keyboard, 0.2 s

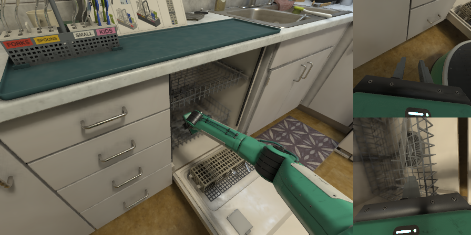R 71 685 702, -9 79 61, 45 58 -68, 0. L -434 699 -33, 16 66 73, 98 -1 -21, 31. Base. Head -3 41. Camera 1108, 0 66 75, 100 0 0

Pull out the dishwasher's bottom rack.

R> a2 f3 w4
